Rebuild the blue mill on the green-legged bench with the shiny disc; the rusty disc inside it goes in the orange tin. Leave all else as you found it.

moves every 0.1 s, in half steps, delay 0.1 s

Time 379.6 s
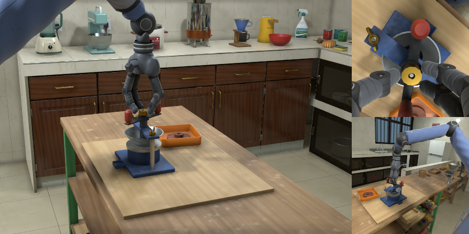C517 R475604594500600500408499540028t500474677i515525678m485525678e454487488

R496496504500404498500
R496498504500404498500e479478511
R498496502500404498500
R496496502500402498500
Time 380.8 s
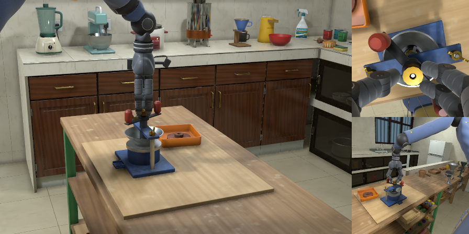C517 R475604595500600500527500404028t500474677i515525678m485525678e435470498

R494498500500400500500
R496496500502400498500
R496498500500400498500e464480524
R496500498500402498500
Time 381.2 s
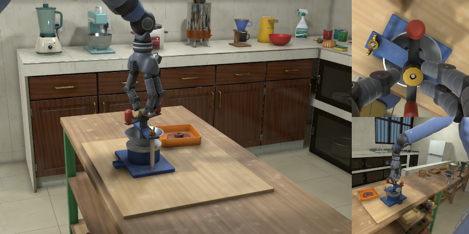C517 R474604595499600500587500450028t500474677i515525678m485525678e426465502

R496504500500406500500e487494517
R498504500500432500500e504502506
R498502500500470500500
hold
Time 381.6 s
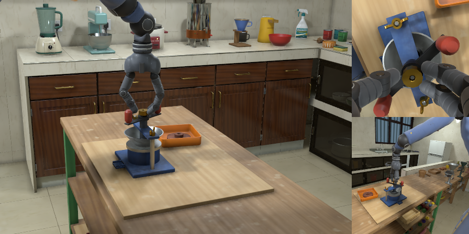C517 R474605595499600499600501505028t500474677i515525678m485525678e424464504

hold
hold
hold
R498498500500502498500t500505500i500495500m500495500e514508495
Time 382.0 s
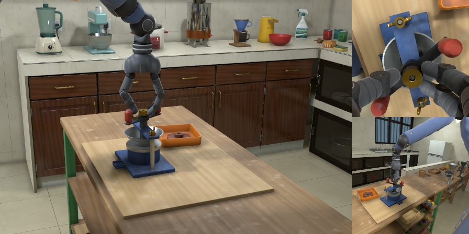C517 R474605595499600499600501508028t500474677i515525678m485525678e424464504

R498500500500510498500t500510500m500490500e529518486
R498502500500544500500t500505500i500495500m500495500e571544463
R498500502500580502500t500500499i500495500m500501500e591560454
R500500500500596502500t500505498i500496499m500494498
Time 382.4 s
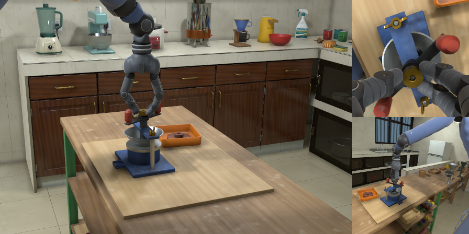C517 R474605595500600500599500484021t500478677i515521678m485522679e436471497

R498500502498598500500t500512495i500493497m500490496
R496498504498598500500t500519493i500490495m500486495
R498498504500598502500m500488496
R500498502500596502500t500516494i500488496e535530486
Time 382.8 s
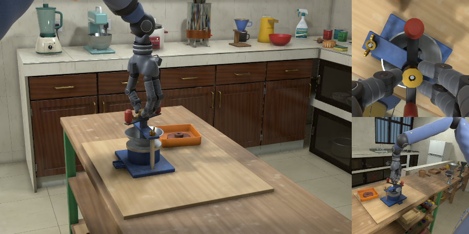C517 R474606595500600499568500427019t500479676i515520678m485520678e443476494

R500498500500596500500t500515494
R500498500500596500500
R500498500500596500500e529530490
R498498500500596500500
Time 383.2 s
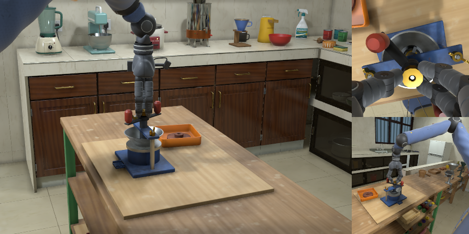C517 R475606595499600500491500400018t500479676i515520678m485520678e451484490

R498498500500598502500e527528492
R498498500500596502500
R498498500500596500500
R498498498500596500500e523528494
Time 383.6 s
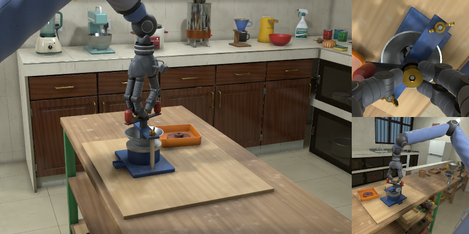C517 R475606595499600501425500434018t500479676i515520678m485520678e457490487

R498498498500598502500
R496498498500596502500
R496498498500596500500e520524497
R496498500498594500500
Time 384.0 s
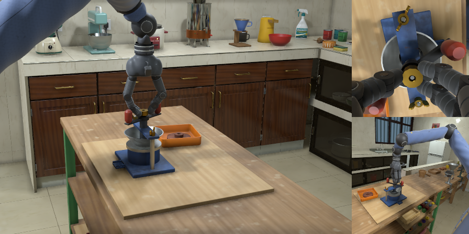C517 R475606594500600501400500503018t500479676i515520678m485520678e461496485

R496498500500592502500e518524499
R496498500500594502500
R496498498500592500500e516522499
R496498500500592500500
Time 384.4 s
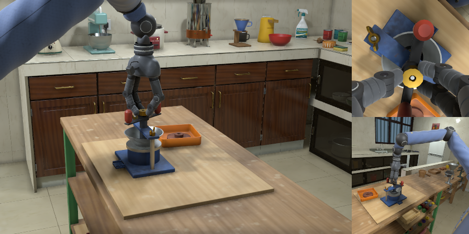C517 R475606594500600501427500568018t500479676i515520678m485520678e464500485

R494498500500592502500e516522501
R496498500500592502500
R496498502500592500500e514522503
R496498502500592500500
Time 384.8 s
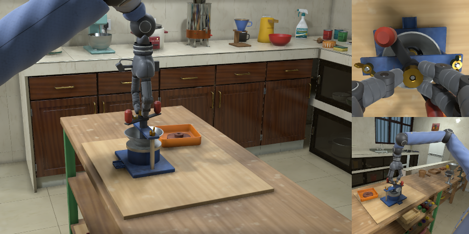C517 R475606594500600500480500598018t500480676i515520678m485520678e467503485

R496498502500590500500e508514505
R496498502500588502500e492488505
R496498502500588502500e494490506
R496498502500590500500
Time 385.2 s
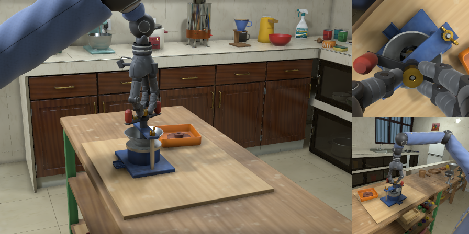C517 R474606594500600500555500583018t500480676i515520678m485520678e467504485

R498498502500574500500
R498498502500536500500e506508502
R498498502500510500500
hold
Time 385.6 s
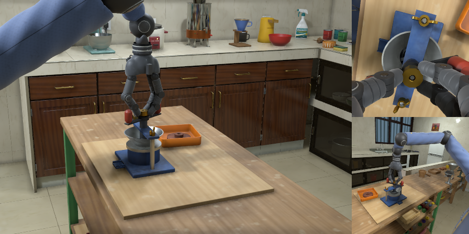C517 R474606594500600500585500553018t500479676i515520678m485520678e468506486

R498498500
Rt500508497i500494498m500493498
Rt500501500i500499500m500499500e492490501
R498494502500482500500t500499500i500501500m500501500e478468504
R498490502500448498500t500498500i500503500m500503500e474462504
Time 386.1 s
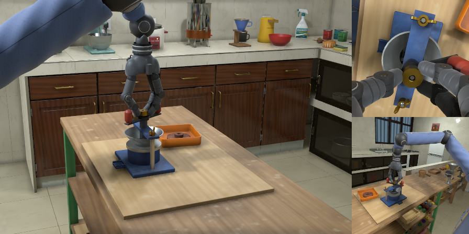C517 R474606594500600500585500553019t500479676i515520678m485520678e467504486

R496488502500424498500t500497500i500504500m500504500e482472503
R498490500500410500500e486480501
R500496500500404500500m500502500e486482501
R500498500500404498500
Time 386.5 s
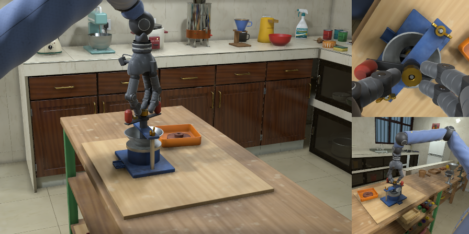C517 R474604594500600500547500588026t500475677i515524678m485524679e462497486

R498498500500404498500t500499500e486482501
R498496502500408498500
R498496502500412498500
R498498502500412500500
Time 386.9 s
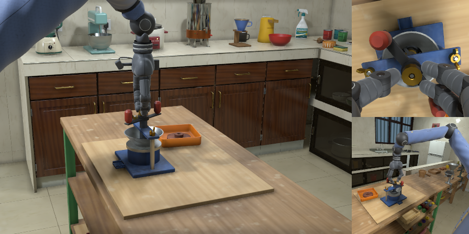C517 R475604594501600500468500595028t500474677i515525678m485525679e458492486

R500498502500408500500
R500496504500404498500
R498496502500402498500
R496498502500402498500e481480509
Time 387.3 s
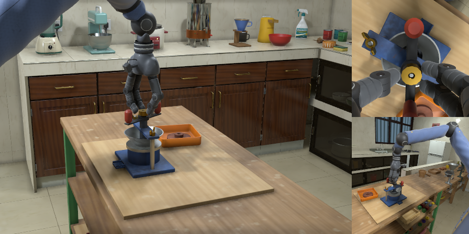C517 R475604594500600501419500558028t500474677i515525678m485525679e456489487

R498498504500404498500
R498496504500404498500
R498496504500404498500e477478512
R496496502500404498500
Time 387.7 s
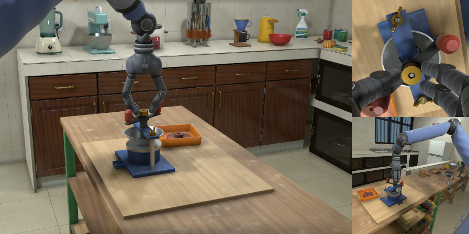C517 R475604595500600501403500478028t500474677i515525678m485525679e450483490

R496498502500404498500e477476514
R496496502500404498500
R496496504500402500500
R496496502500404500500e473478518
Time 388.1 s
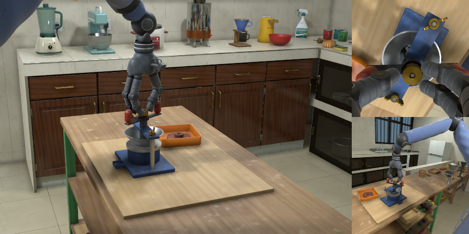C517 R475604595500600500436500423028t500474677i515525678m485525679e445478492

R496498502500404498500
R494496502500402498500
R494500502500402498500e471480520
R496504502500402498500
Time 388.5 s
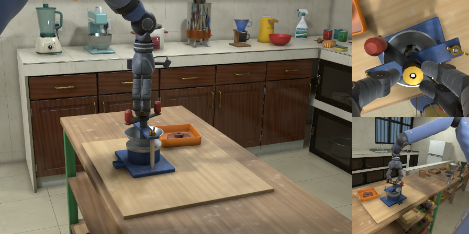C517 R475604595499600500515500401028t500474677i515525678m485525679e436471497

R496504500500430500500
R496500500500472500500
hold
hold
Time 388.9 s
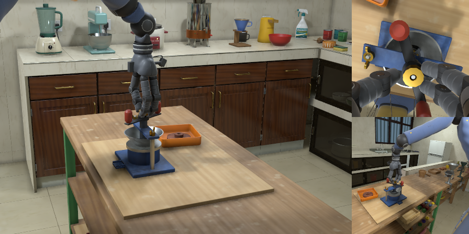C517 R474605595499600499554500416028t500474677i515525678m485525679e433470499

R498498500500504500500t500502500i500497500m500497500
R498500500500510500500t500506500i500494500m500494500e527518490
R500502502500542500500e574554467
R500502500500578500500t500506500i500499500m500499500e599582457
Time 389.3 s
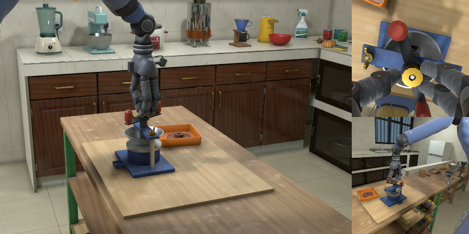C517 R474605595499600499551500414025t500476677i515523679m485523679e435471498

R502502500500596500500t500501499i500498499m500497499
R500500500500600502500t500508497i500494498m500493498
R496496502500598502500t500516494i500488496m500487496
R496496502498598500500t500521491i500485494m500482493
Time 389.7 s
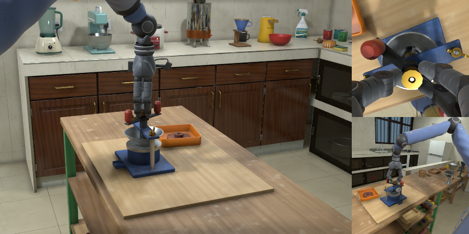C517 R475606595499600500487500401021t500478677i515520678m485522679e451484490

R498496500498600500500e524526496
R498496500500600502500i500485494
R496496500500596500500e525528492
R498496500500594500500
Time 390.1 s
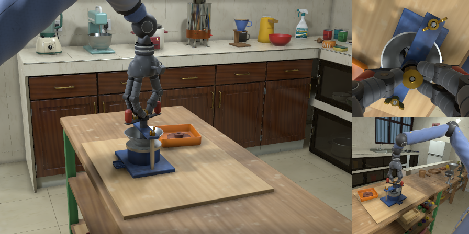C517 R476606595499600500421500438018t500479677i515519678m485521678e457490488

R498496502500590502500e510514497
R498496502500588502500e504506498
R496496502500584500500
R496496502500588500500
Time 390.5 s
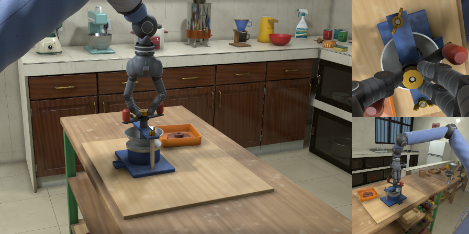C517 R475606594499600501401499511018t500480676i515519678m485521678e460495486

R498496502500592500500e518522497
R498496502500564500500
R498496504500526500500
hold
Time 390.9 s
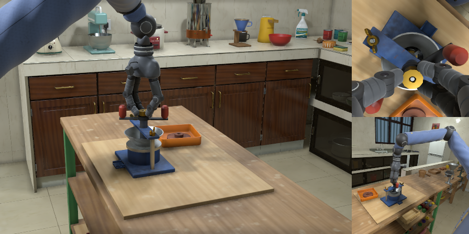C517 R475606594500600501420500560018t500480676i515519678m485521678e462497485

hold
R498494502500538500500t500522490i500483494m500481493
R496494502500572500500t500524489i500481493m500479492e512516497
R498494502500552498500t500525489
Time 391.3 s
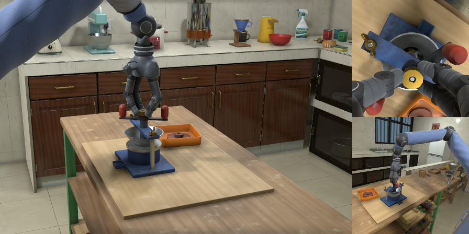C517 R475606594499600500435499576018t500480676i515519678m485521678e464499485

hold
R498494502500504500500
Rm500478491
R498494502500506498500
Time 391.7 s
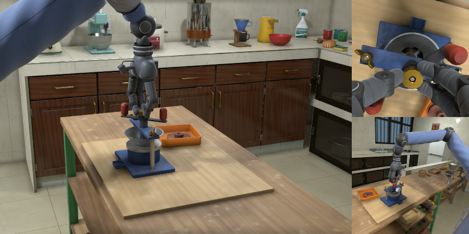C517 R475606594500600500447499585017t500480676i515519678m485521678e464500485

R498494502500538498500
R496494502500568500500
R498494502500550500500e506510500
R498494502500520498500
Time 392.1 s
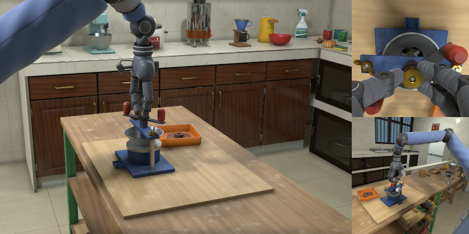C517 R475606594500600501471499596018t500480676i515518678m485521678e466502485

hold
hold
hold
R500496502500536500500
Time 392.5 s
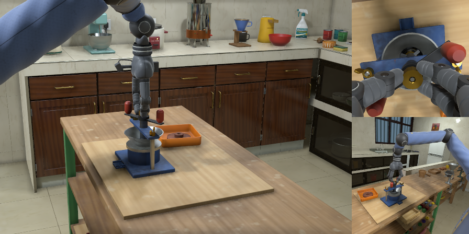C517 R474606594500600501480499598017t500480676i515518678m485521678e466502485

R498496502500570500500e504506504
R500496502500554500500
Re496494504
hold
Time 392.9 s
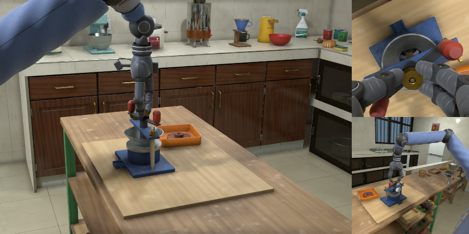C517 R474606594500600501512499599017t500480676i515516678m485522679e466503485

R504496500498502498500
hold
R504494500t500514495i500491497m500486496
Rt500501500i500499500m500499500e492490501
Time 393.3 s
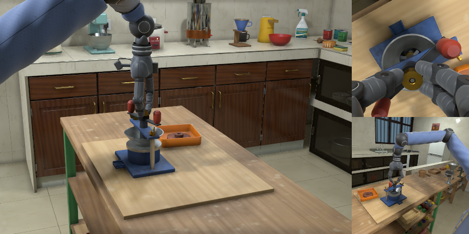C517 R474606594500600500513500599017t500480676i515516678m485522679e465502485

Rt500499500i500501500m500501500e486480503
R502494502t500498500i500503500m500502500e486480503
R500486500t500497499i500503499m500503499e488482503
R500470500t500494499i500508499m500507499e480474501
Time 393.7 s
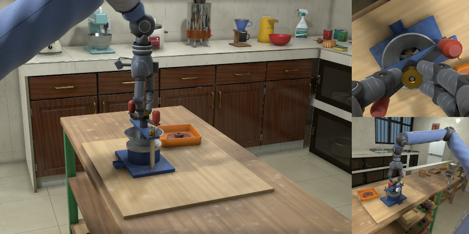C517 R474605594500600500514500599023t500477677i515520679m485524679e462497486

R496450500t500490499i500512499m500507499e462452499
R492432497t500493500i500510500m500505500e454446497
R481422491i500505500m500502500e461456485
R466428476e468466468
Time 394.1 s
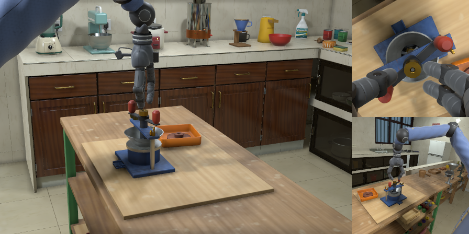C517 R474593593500600500514500599040t500468676i515531678m485531678e453486484

R453438461e469470454
R439450450500500500500e454456447
R432464447e452460442
R430474447e468480442
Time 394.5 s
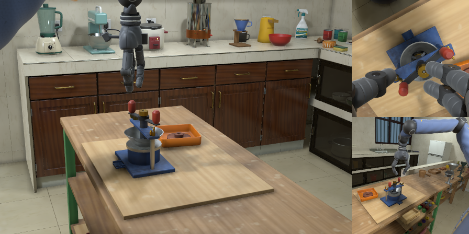C517 R463581583501600501514499599040t500468676i515531678m485531678e443477472

R437482451e482496445
R451490460e491500455
R466496476
R483496491
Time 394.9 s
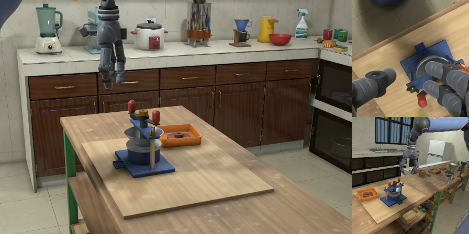C517 R452578574501600501514499599040t500468676i515531678m485531678e440476463

hold
hold
hold
hold
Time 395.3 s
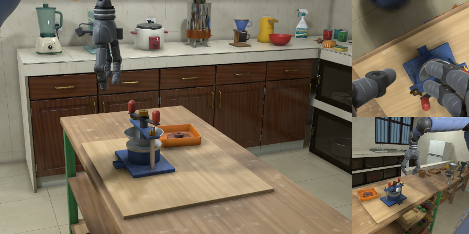C517 R450578573501600500514500599040t500468676i515531678m485531678e440476461

hold
R496498500
hold
hold
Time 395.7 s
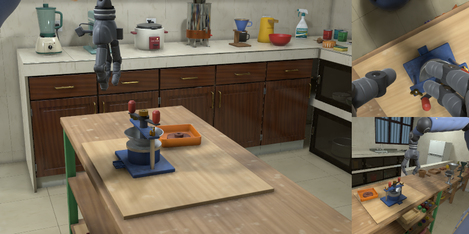C517 R450578572501600500514500599040t500468676i515531678m485531678e440476461

hold
hold
hold
hold
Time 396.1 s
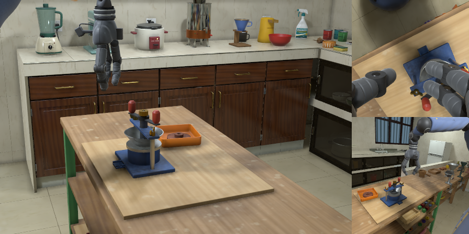C517 R450578572501600500514500599040t500468676i515531678m485531678e440476461

done
